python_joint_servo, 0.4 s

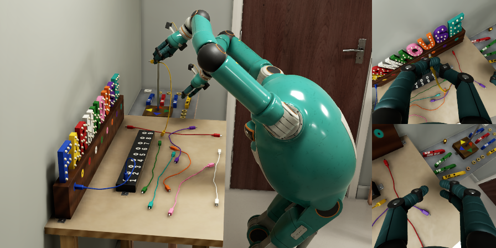R joints 128 81 -80 143 77 -106 -155, 443 -264 993, 52 -40 -75, -52 -85 9, 22, tips 0 -20 146, 12 19 146, -12 19 147. L joints 155 43 -80 89 -93 86 -43, 546 -48 1211, 70 -10 -71, -43 -85 -30, 0, tips 0 6 143, 12 4 143, -12 -14 147. Torso joints 384. Base. Camera 277 1858 1744, 7 -92 -39, -100 -9 3
right.servo_j([2.231, 1.418, -1.401, 2.493, 1.338, -1.858, -2.704])
right.gripper.move(0.022)
right.move_thumb(0.000, -0.020, 0.146)
right.move_index(0.012, 0.019, 0.146)
right.move_middle(-0.012, 0.019, 0.147)
left.servo_j([2.704, 0.758, -1.400, 1.561, -1.616, 1.504, -0.743])
left.gripper.move(0.000)
left.move_thumb(0.000, 0.006, 0.143)
left.move_index(0.012, 0.004, 0.143)
left.move_middle(-0.012, -0.014, 0.147)
torso.move(0.384)
base.move(0.000, 0.000, 0.000)

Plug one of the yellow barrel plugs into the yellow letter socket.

right.servo_j([2.411, 1.399, -1.645, 2.497, 1.345, -1.864, -2.855])
right.move_middle(-0.012, 0.020, 0.146)
left.servo_j([2.773, 0.667, -1.293, 1.502, -1.589, 1.625, -0.717])
left.move_thumb(0.000, -0.020, 0.126)
left.move_index(0.012, 0.019, 0.133)
left.move_middle(-0.012, 0.013, 0.133)
base.move(0.000, 0.000, -0.001)
